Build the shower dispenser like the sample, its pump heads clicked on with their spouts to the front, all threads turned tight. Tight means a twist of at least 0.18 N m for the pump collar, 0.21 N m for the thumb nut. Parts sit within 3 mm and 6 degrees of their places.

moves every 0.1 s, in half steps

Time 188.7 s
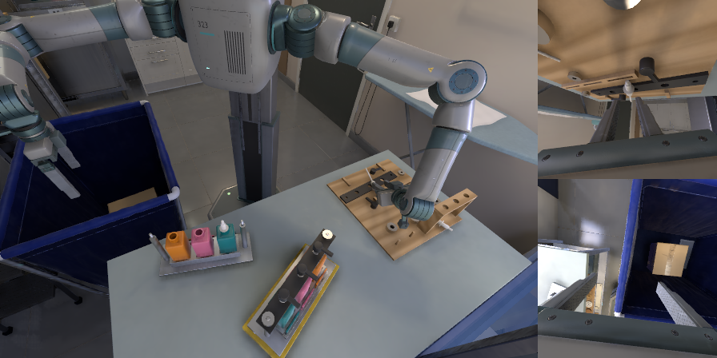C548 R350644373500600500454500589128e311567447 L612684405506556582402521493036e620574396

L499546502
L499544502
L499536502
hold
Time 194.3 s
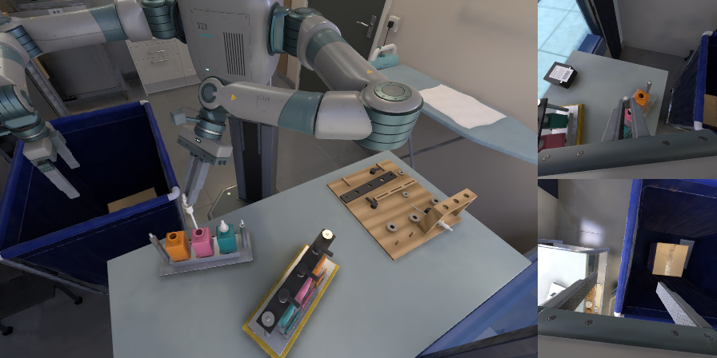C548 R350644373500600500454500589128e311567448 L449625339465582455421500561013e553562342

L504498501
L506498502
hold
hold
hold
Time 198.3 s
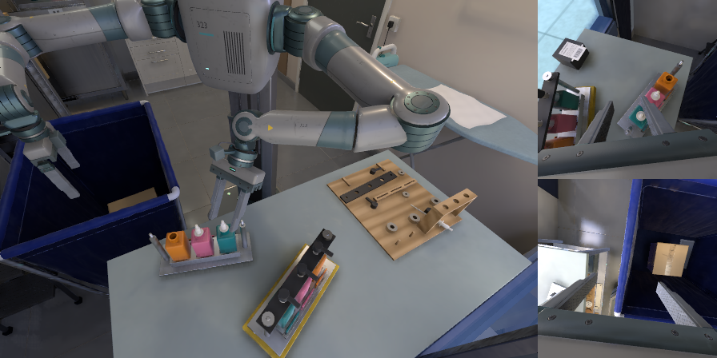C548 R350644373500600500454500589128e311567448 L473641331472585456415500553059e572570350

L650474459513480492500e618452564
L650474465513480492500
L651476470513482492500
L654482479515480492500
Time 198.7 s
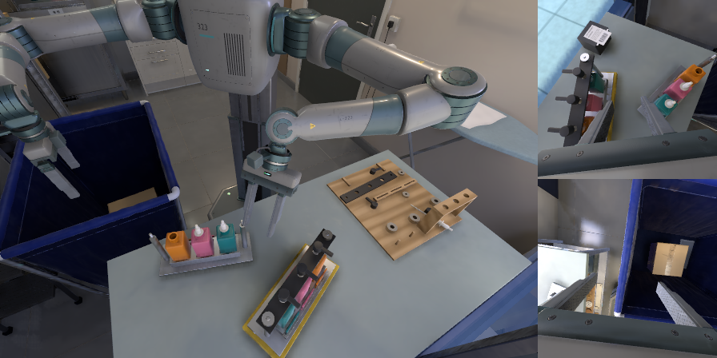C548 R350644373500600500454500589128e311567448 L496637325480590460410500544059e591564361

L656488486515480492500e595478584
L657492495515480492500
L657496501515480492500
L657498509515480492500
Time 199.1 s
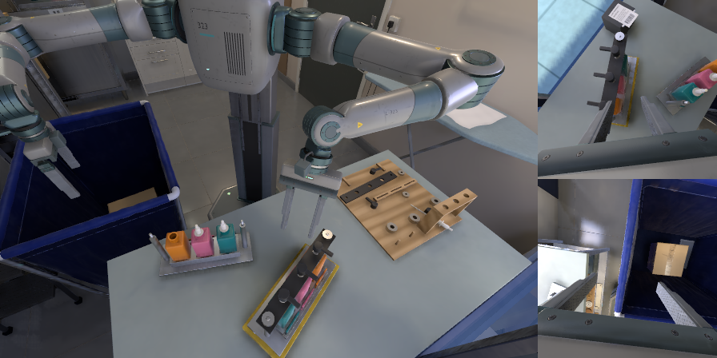C548 R350644373500600500454500589128e311567448 L521636324487593466406500534059e607561375

L655498515516480495500
L655498521516480495500
L654500530516478495500
L652502537516478495500
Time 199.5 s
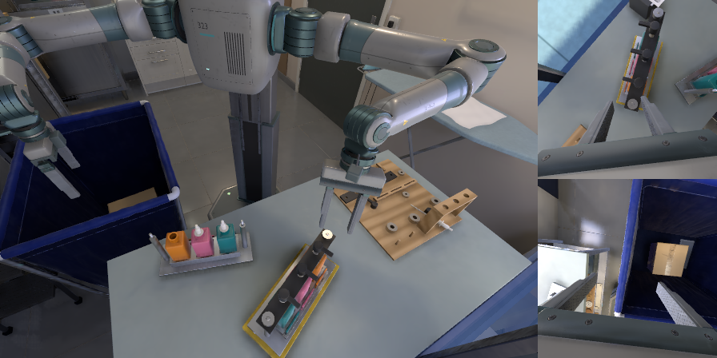C548 R350644373500600500454500589128e311567448 L546636327493596474403500524059e619561392

L649510545516480495500
L640532548516482497500
L629556549514482496500
L618578551513484498500
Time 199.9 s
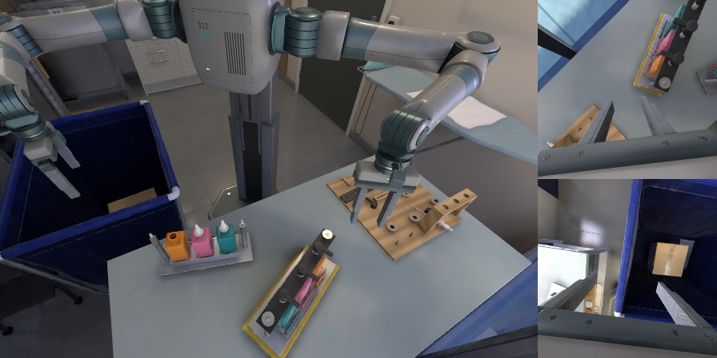C548 R350644373500600500454500589128e311567448 L568642334497598481401499514059e626562407

L608592555513484498500
L605598560511486497500
L601600563511486497500
L601600565511486499500
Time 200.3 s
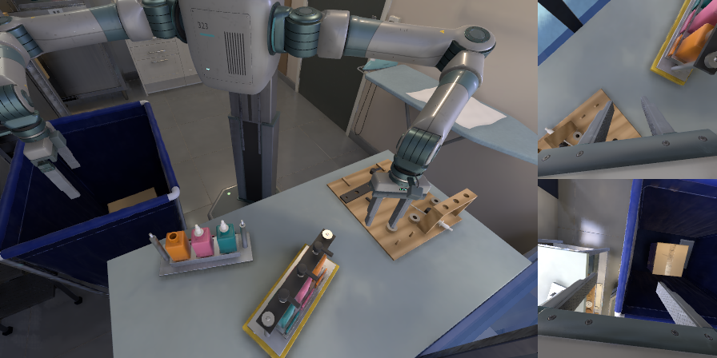C548 R350644372500600500454500589128e311567447 L584657342499599488400499506059e629562417

Re503500497 L598600566511486499500e509502537
L598600566511486499500
L596598565511486499500
L596598565511486499500
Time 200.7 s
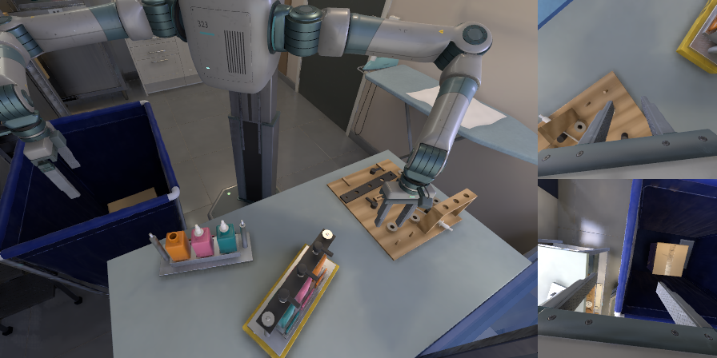C548 R350644373500600500454500589128e311567447 L598672351499600493400499499059e631562422

L595596565511486499500
L581582556509488499500
L565564545507490498500
L541538528
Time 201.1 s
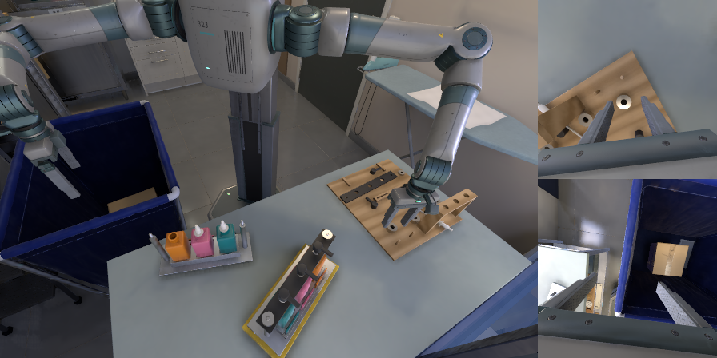C548 R350644372500600500454500589128e311567447 L613687361500600499400499492059e631562422

hold
hold
hold
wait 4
L495496503
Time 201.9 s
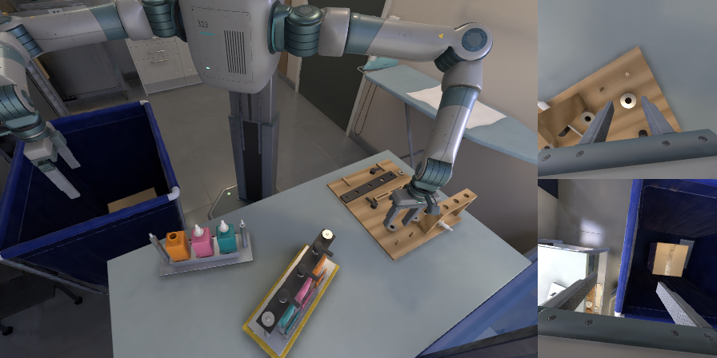C548 R350644372500600500454500589128e311567447 L614688362500600500400500491059e630562421

hold
hold
hold
L497516501
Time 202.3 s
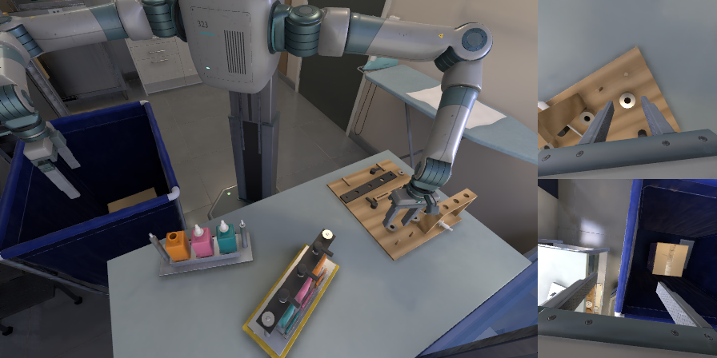C548 R350644372500600500454500589128e311567447 L614688362500600500400500491059e631562422

L497532501
L497544501
L499542502
L499528504
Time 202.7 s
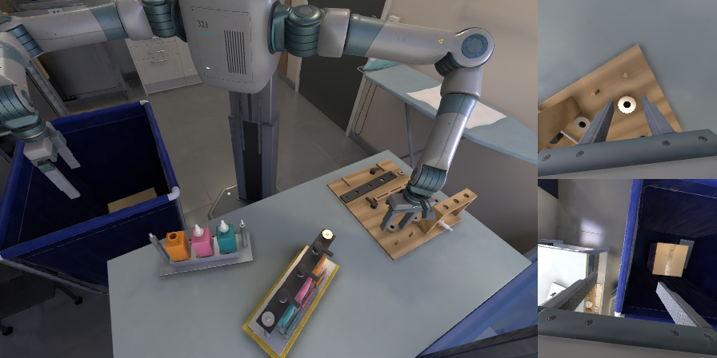C548 R350644372500600500454500589128e311567447 L614695362500600500400500491059e629563417

hold
L499504502500500500500
L499500502500500500472
L499498502
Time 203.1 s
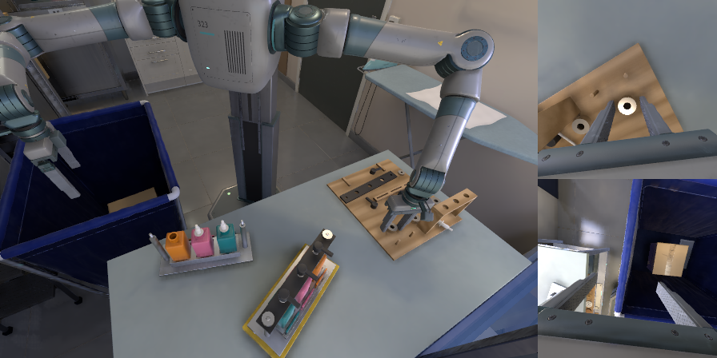C548 R350644373500600500454500589128e311567447 L614696362500600500400500491038e629564415

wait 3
L499498502500500500494
hold
hold
L493472502
L484444499
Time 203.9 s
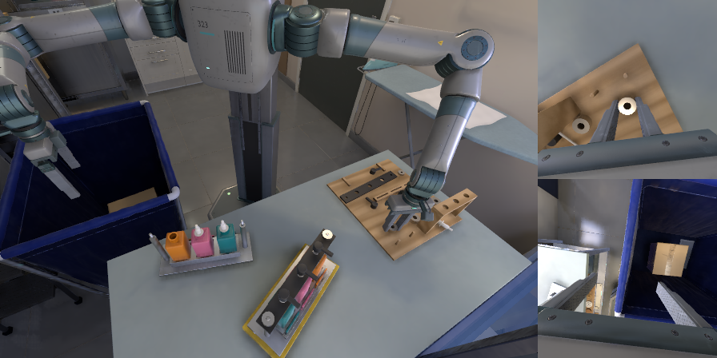C548 R350644372500600500454500589128e311567447 L613695362500600500400500491036e629564415

L459416491500496500500
L432402482500492500500
L407398476500488500500
L392398471500486500500
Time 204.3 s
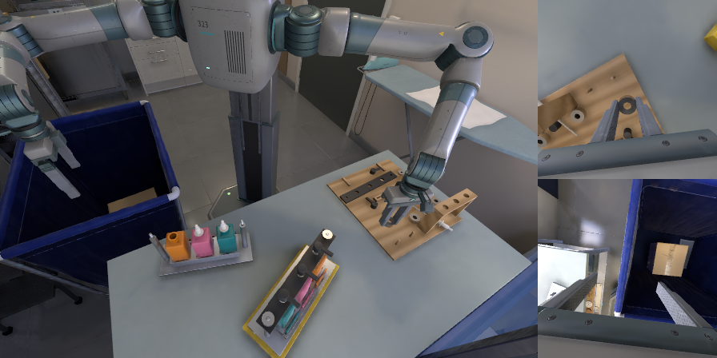C548 R350644373500600500454500589128e311567447 L603680359500600500401500486036e630561421

L385400471500486500500
L383402470500486500500
L383402472500486500500
L383402472500486500500
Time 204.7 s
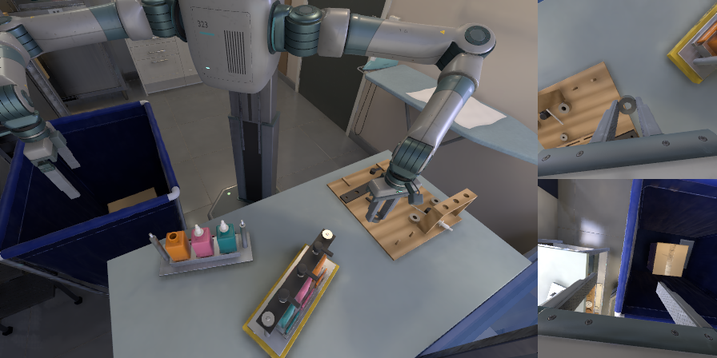C548 R350644372500600500454500589128e311567447 L585665353501600500402500479036e630561418

L384400475502486501500
L384400475501486503500
L385400477501486503500
L383402478500486500500
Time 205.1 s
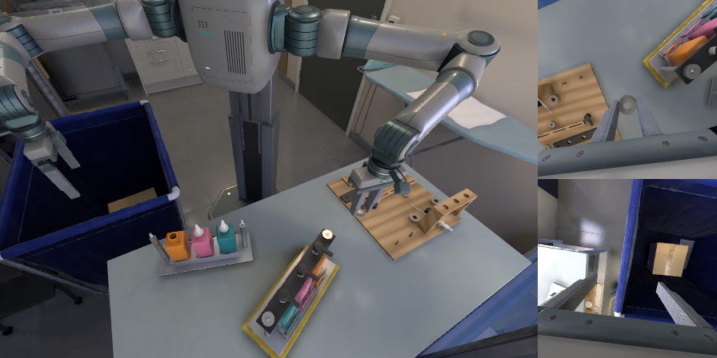C548 R350644372500600500454500589128e311567447 L569651350500600500404500472036e627562408

L381406478500486500500
L375416478500484500500
Re502500494 L366438477500484500500e436486382
L358462477500482500500
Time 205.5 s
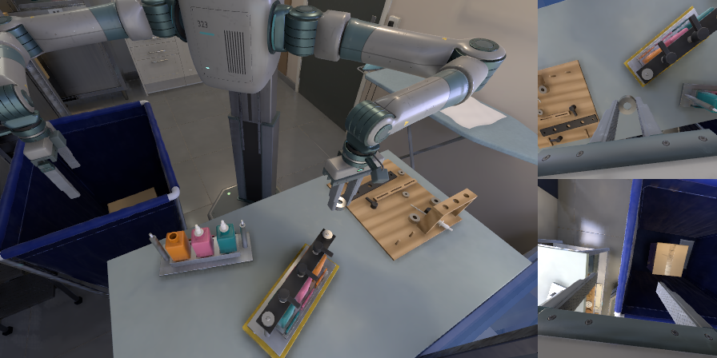C548 R350644373500600500454500589128e311567447 L546637345500600500407500463036e619561393

L352482477500482500500
L349494478499482502500
L348504482499482502500e391498376
L347510486499482502500e383500382
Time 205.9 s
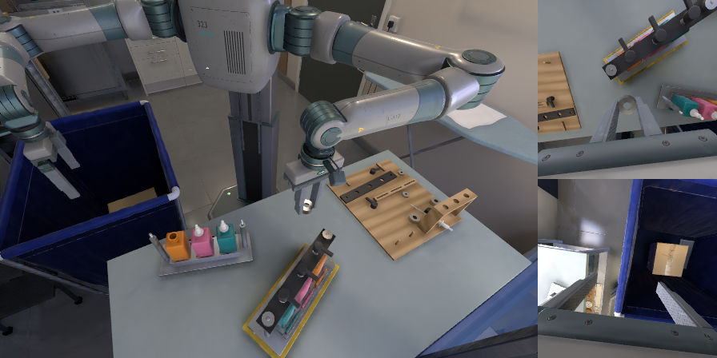C548 R350644372500600500454500589128e311567447 L526636342501600500411501455036e604560373

L348516488499482502500e374502389
L348518488499482502500e367506398
L348520490499482502500
L348522490499482502500
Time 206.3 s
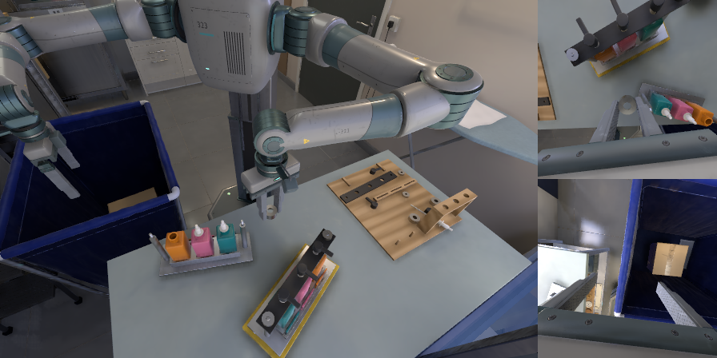C548 R350644373500600500454500589128e311567448 L499639339500600500417501445036e584560356

L349524492497482501500
L355524492497482501500
L373520494497484501500
L400516497499488502500e402510466
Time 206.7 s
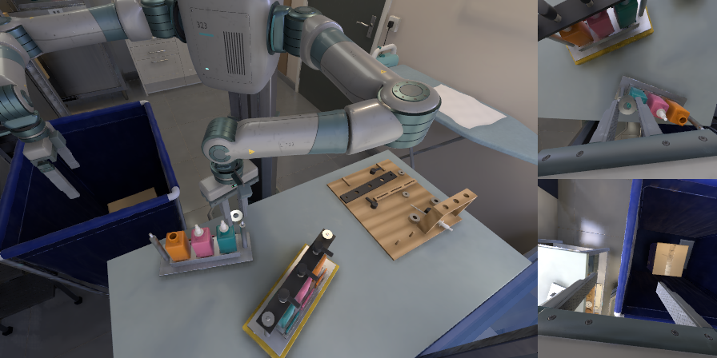C548 R350644373500600500454500589128e311567448 L476643338501600500422500437036e562563345

L439510499e435506481
L470504501
hold
hold
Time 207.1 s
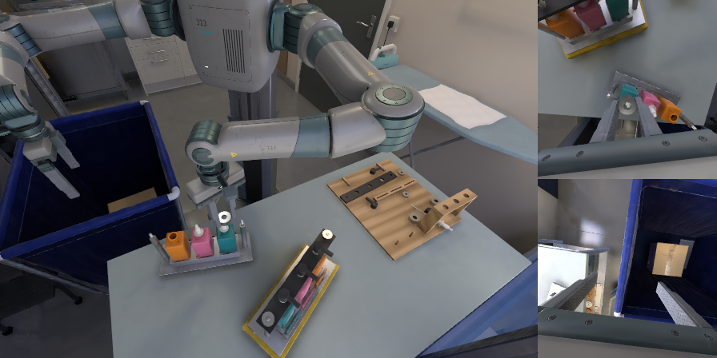C548 R350644373500600500454500589128e311566448 L470644337500600500423500436036e555564343

hold
hold
hold
hold
L506498502
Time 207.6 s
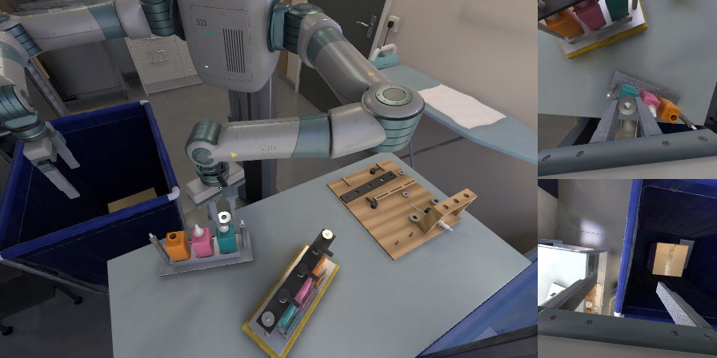C548 R350644373500600500454500589128e311566448 L470644337500600500423500436036e555564343

hold
L506498502
hold
hold
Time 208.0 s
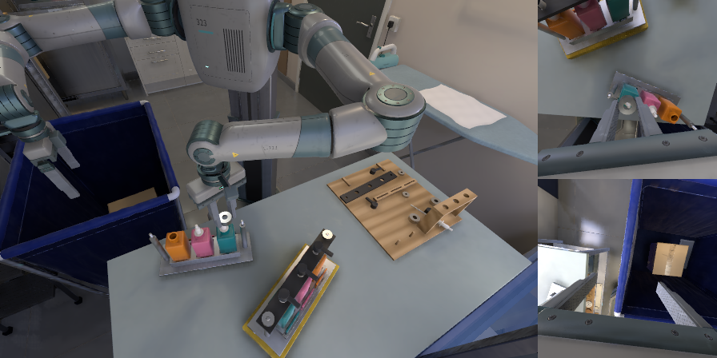C548 R350644373500600500454500589128e311566448 L471644337500600500423500436036e555564343

hold
L494512513
L484528522
L481554527
L481572525
